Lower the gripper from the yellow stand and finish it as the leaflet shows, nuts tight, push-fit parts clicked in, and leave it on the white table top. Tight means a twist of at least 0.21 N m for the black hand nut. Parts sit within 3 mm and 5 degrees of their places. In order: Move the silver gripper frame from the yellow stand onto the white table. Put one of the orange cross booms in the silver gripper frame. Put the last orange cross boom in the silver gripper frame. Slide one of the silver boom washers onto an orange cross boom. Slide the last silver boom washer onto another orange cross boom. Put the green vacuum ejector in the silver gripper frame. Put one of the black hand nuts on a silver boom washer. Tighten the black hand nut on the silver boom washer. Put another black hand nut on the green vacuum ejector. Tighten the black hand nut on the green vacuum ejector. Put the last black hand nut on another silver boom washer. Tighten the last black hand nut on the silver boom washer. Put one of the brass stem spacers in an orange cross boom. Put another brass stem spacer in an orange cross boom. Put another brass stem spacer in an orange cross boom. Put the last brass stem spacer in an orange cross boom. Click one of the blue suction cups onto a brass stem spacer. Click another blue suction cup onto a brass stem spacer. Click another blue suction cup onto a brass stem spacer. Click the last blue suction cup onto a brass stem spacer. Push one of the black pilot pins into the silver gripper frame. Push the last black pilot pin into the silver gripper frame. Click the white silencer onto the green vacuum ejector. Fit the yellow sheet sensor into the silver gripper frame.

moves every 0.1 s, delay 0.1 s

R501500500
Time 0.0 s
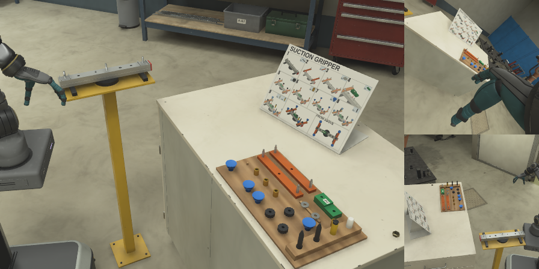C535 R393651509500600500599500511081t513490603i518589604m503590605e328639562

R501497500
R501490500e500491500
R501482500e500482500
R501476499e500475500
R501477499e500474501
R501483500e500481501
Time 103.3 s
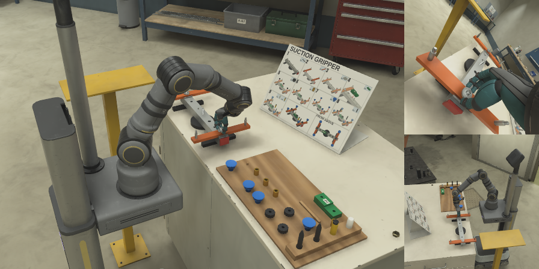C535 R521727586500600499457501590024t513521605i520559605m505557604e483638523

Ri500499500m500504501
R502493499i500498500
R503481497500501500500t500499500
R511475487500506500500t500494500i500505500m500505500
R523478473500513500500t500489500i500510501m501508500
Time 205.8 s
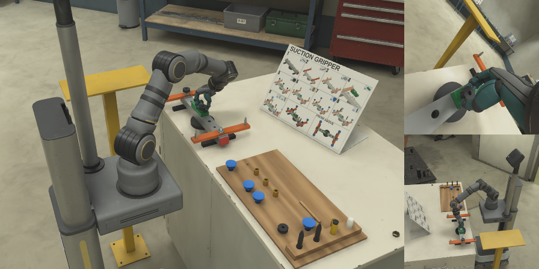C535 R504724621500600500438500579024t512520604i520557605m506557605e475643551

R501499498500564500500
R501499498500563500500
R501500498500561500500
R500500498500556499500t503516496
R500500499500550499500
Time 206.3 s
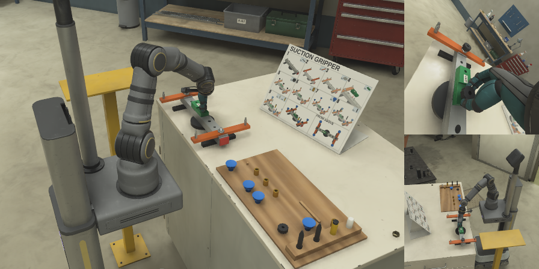C535 R504724621499600499527501596024t512521604i521558605m506558605e460634542

R500500499500545499500
R500501500500546500500
R501500500499548499500
R501499500499553498500
R501498500499558498500
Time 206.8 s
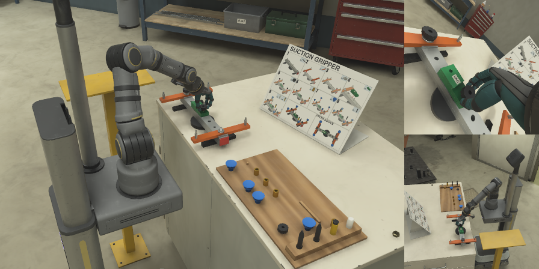C535 R504724621498600500584502555024t514521604i521558605m506557605e437641553

R501498500499562498500
R501498500499564498500
R500499500499565498500
R500499500499565499500
R501499500499565499500
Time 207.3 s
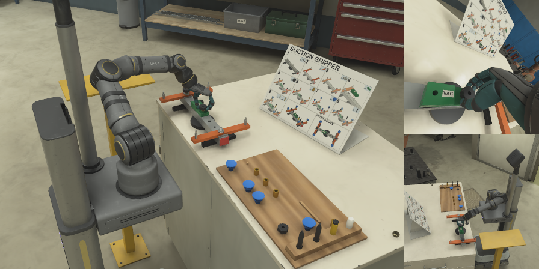C535 R504724621499600502593501464024t513520604i520557605m506557605e425666571

R501499500498565500500
R501499499498565500500t502508498i499496499m500496499
R501499499499565501500t501500500i501500500m500499500
R501499499499541501500t501499500i500501500m500501500
R501499499499499501500t501498500i500502500e501504501
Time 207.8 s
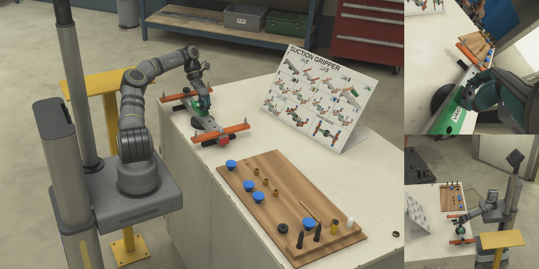C535 R504723621501600501528501404027t512519604i521558605m506559606e449677581

R499500499499460501500t501498500i500503500m500501499
R499499499499439500500t500497500i500503500m500502499
R499498498499433499500t500497500i500503500m500504500
R500499498499431499500t500496500m500503500
R500500498499431499500t500498500
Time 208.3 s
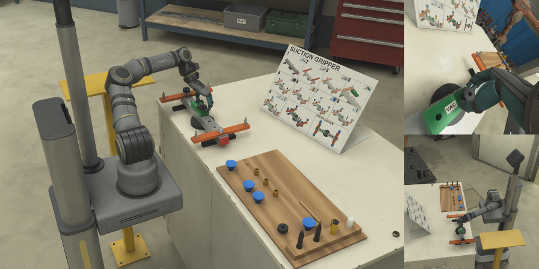C535 R504723621499600501586501450034t512515604i521562605m506563605e428668573

R500500499499431499500i499501500
R500500499499431499500
R500501499499431499500t500501500
R500502499500435499500i500501500
R500501500501441500500
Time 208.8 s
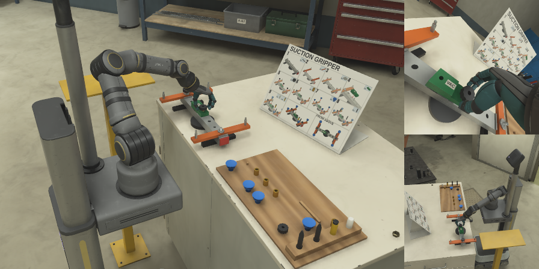C535 R504724621499600499589502546035t513515604i520563605m506563605e434644555

R500498500501446500500e568466460
R500495501501450499500
R501494500502452499500e549490476
R501494501502453499500i500499500
R501495501502448500500
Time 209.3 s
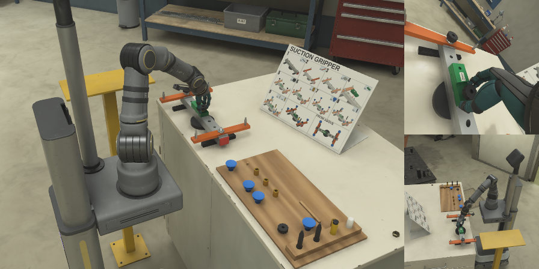C535 R504724620500600498534502594035t513515604i520564605m506563605e458635543

R501496502502440500500
R501497502501434501500
R501498501501431501500
R501499500501431501500
R501499499501431501500
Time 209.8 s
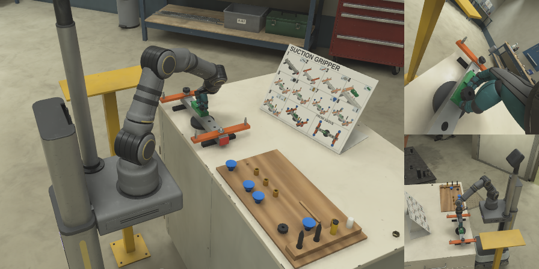C535 R504723621501600499444501583035t513515604i520563605m506563605e473642550

R501499498500431501500
R501500498500432501500t500501500i500499500m500499500
R502500498500442501500t500505500i500495500m500495500
R502501498500456501500
R501500498499474501500t500504500i500495500m500495500
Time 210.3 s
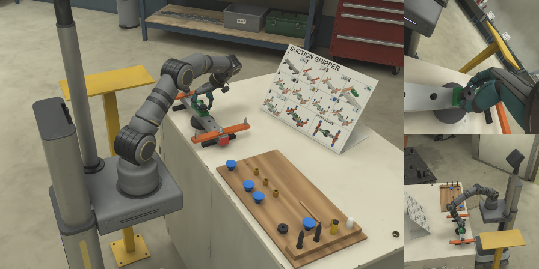C535 R504724621500600501400500507028t513519604i520559605m506560605e484659562

R500500499t500499500i500495500
R501500499500496500500t500504499i500499499
Rt501511498i499497499m500496499
Rt501517495i499494498m499494497
R501499499500501500500t501516496m499493497
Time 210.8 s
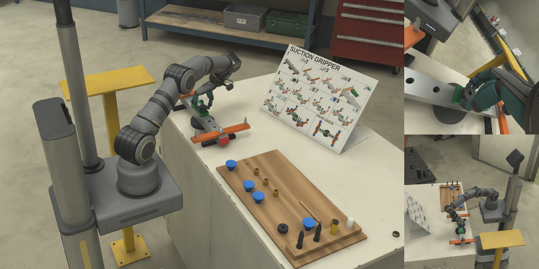C535 R504724621500600500400500496025t513521604i520558605m505558605e484662564

R500499499500515500500i499492498m500492497
R500499499500536500500e490471484
R500499499500553500500
R500499499500562500500
R500499499500564500500
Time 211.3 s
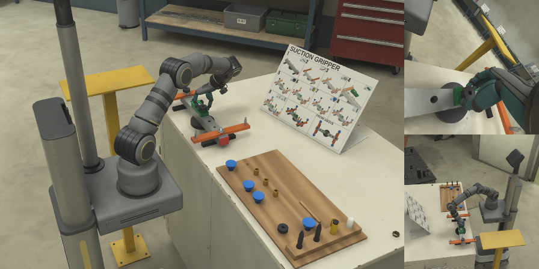C535 R504724621500600500411500546024t513521604i520557605m506558605e480651557

R500499499500564500500
R500499499500564500500
R501499499500564500500
R501499499501563500500
R501499499500561499500
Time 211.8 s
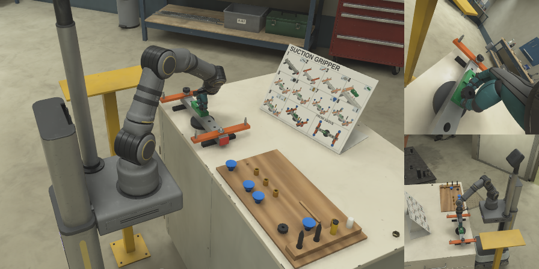C535 R504724621500600499487501599024t512521604i520557605m506558605e467637544

R501500499500556499500
R501500499500550499500e463496503
R501500499501546499500
R501500499500545499500e451508521
R501500499500547499500
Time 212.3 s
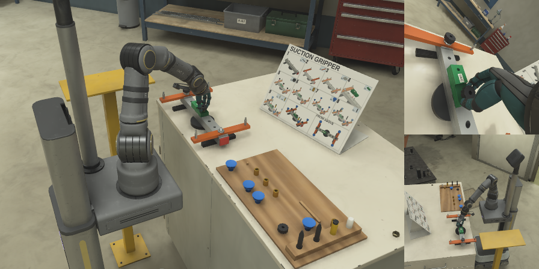C535 R504724621499600500560501580024t513521604i520558605m506558605e451635545

R501500499499550499500
R501498500499555498500
R501498500499559498500
R501498500499563498500
R501498500499564498500
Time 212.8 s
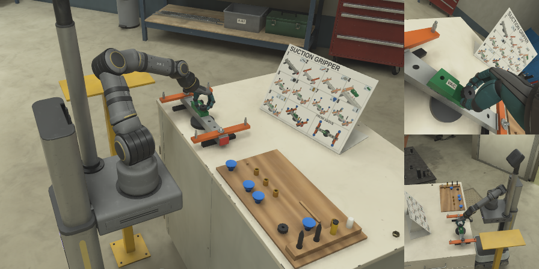C535 R504724621499600501599501510024t513521604i520558605m506558605e427652562

R501499499499564499500
R501499499499564499500
R501499499499564500500
R501499499499564500500t501512497i499495499m499494498
R501499499499564500500t501504500i500498500m500498500
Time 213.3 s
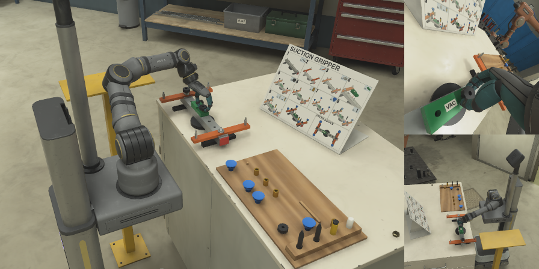C535 R504724621500600501565501424024t512521604i520557605m506558605e436672577

R501499498499557501500t500499500i500501500m500501500
R501499498499520501500t501499500i500501500
R501499499499478501500t501498500i500502500m500501500e477495496
R499499499500447500500t501498500i500503500m500502500
R499498499500434500500t500497500m500503500
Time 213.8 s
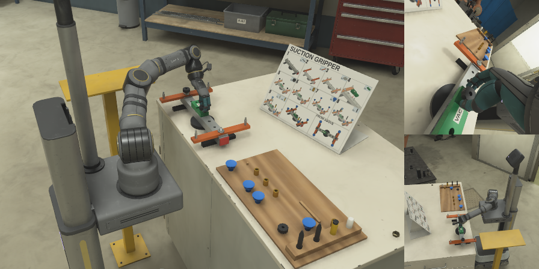C535 R504724621500600501552501415029t513518604i520560605m506560605e441674579

R500498499499431500500
R500499499499430499500t500497500
R500500499499430499500t500499500i500501500m500501500
R500500499500430499500
R500500498500430499500i500502500m500501500
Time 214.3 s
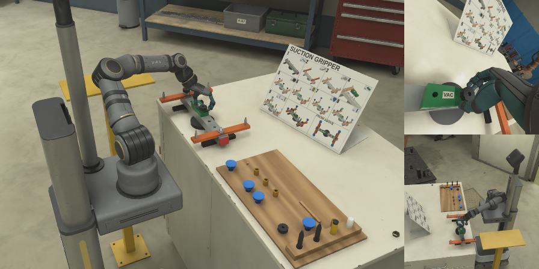C535 R504724621499600500600501500034t513515604i520562605m506563605e426655564

R500501498500431499500
R500501499500440499500
R500498501501450499500e560466462
R500497501501457500500
R500496501501460500500e550487474
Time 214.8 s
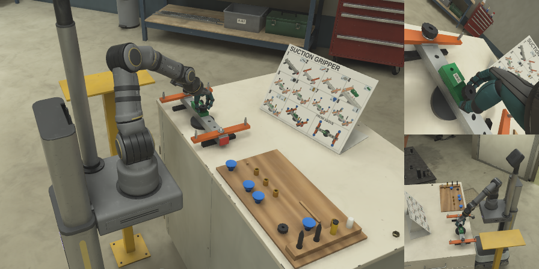C535 R504725621499600499566501575036t513515604i520563605m506563605e448636547

R501495500501460500500e544492479
R502495500502460500500e536497486
R502495501502459500500e531502493
R501496501502451500500
R501497501501441500500
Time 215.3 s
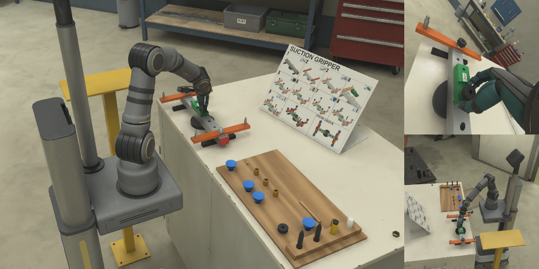C535 R504724621500600499511501599035t513515604i520563605m506563605e464635542

R501499501501434501500
R501499500501431501500
R501500499501431501500
R501500498500431501500
R502500498500431501500
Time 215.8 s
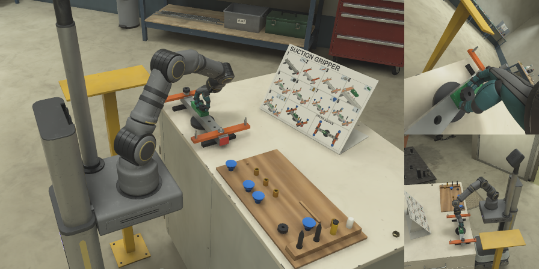C535 R504723621501600501422500563035t513515604i520563605m506563605e479646552

R502500498499433500500t500503500i500498500m500498500
R502501498499445500500t500505500i500496500m500495500e513544532
R501501499499460500500t500505500i500496500
R500501499499477500500t500505500i500496500m500495500
R500500499500489500500t500499500i500496500m499500500
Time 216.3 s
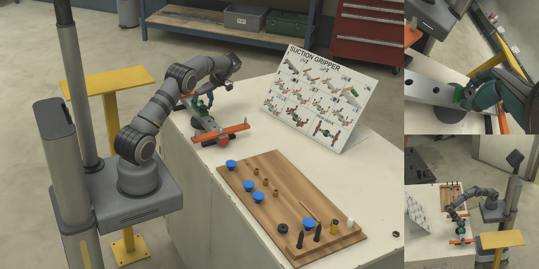C535 R504724621500600500400500492027t513519605i520559605m506559605e485663563

Rt500499500i500496500m500501500
Rt500506499i500499500m500497499
Rt501513497i499497499m500494498
R501499499500503500500t500510498i499498499m500495499
R500499499500521500500t500509498i499497499
R500499499500543500500t500510498i499496499m500495499
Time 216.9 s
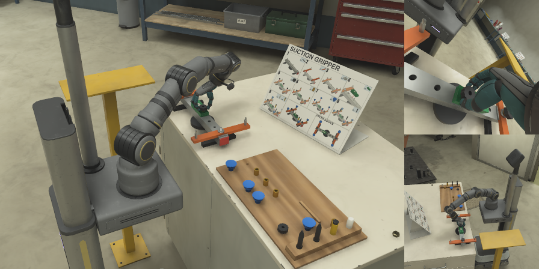C535 R504724621500600500400500492025t513520604i520558605m505558605e485662563

R500499499500560500500t501511497m500494498
R500499499500568500500
R500499499500570500500t501513497i500495499e470455467
R500499499500570500500t501515497i500494499m500493498
R501499499500569500500t502517496
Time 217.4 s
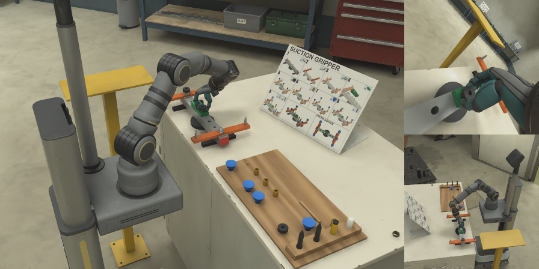C535 R504724621500600500432501573025t512520604i520557605m506558605e476643549

R501499499501568500500
R501499499501563500500
R501499499500557499500m499492497
R501500499500552499500
R500500500500547499500t502515496i498493498
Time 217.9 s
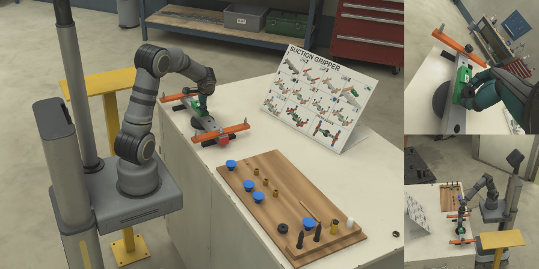C535 R504724621500600499520501598024t513522604i521558605m505558605e462634541

R500500500501543500500
R501500500500541500500
R501501500499546499500e442518531
R502499500499555498500
R502498500499563498500
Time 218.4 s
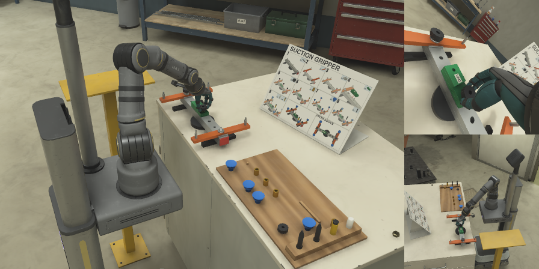C535 R504724621498600500577502563024t513522604i520558605m505558605e441639551

R502498500499567498500
R501498500499569498500
R501498500498569498500
R501498500498570499500
R501499499498570499500t501515496m500493498
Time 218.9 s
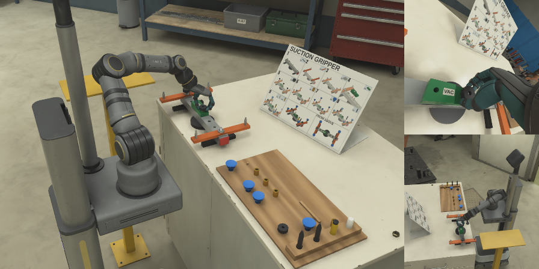C535 R504724621499600501595501469024t513521605i520558605m505557605e429662570

R501499499498570500500t501507498i500497499m500497499
R501499499498569500500t501500500i500501500m500499500
R501499498498542500500t501499500m500501500
R500499498498499500500t502498500i500502500m500501499
R499499498499463501500t501498500i500503500m500501499e462485489
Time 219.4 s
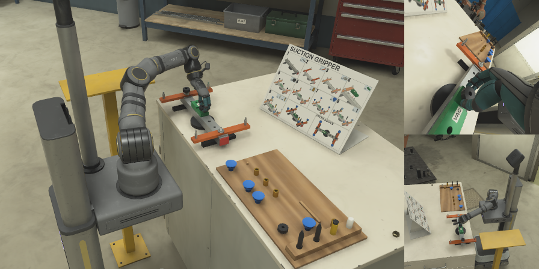C535 R505724621501600501537500407028t512518605i520559605m505559606e446674580

R499499499499444501500t501498500i500504500m500503500
R500499499499438500500t500496500i500502500m500503500
R500500499499436499500t500497500
R499500498499436499500
R499500498499437499500i500501500
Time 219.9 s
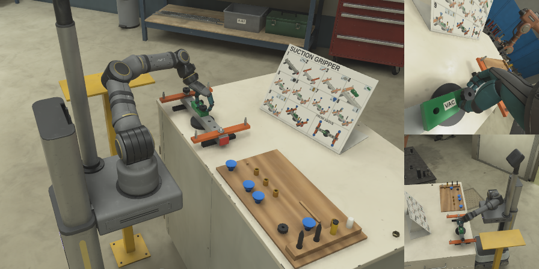C535 R504724621499600501593501462035t513515605i520562605m505563605e428659568

R500500499499437499500
R500500499500437499500
R500501499500439500500t500501500m500501500
R500501500500444500500
R500499500501448500500e563471463
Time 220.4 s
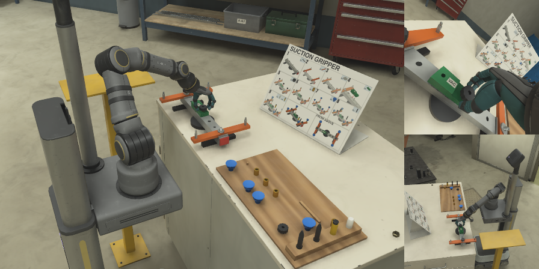C535 R504725620499600499586501551035t513515605i520563605m505563605e441639551

R501496501501452500500e556482468
R502495500502455500500e549490475
R501495500501455500500i500498500
R501496500501450500500
R501496501501444501500
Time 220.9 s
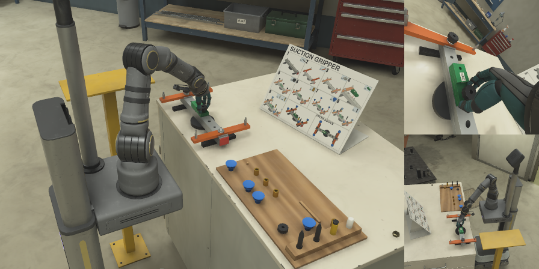C535 R504725620500600498533502595035t513516605i520563605m505564605e462634541

R501497502502439501500
R501498502502440502500
R501499500501450502500
R501500499501464502500
R501500499500480501500
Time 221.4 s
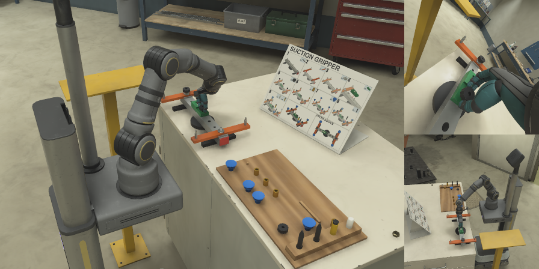C535 R504724621501600500453501588035t513516605i520563605m505564605e475641546

R501500499
hold
hold
Rm501500501
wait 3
Rm500501500
hold
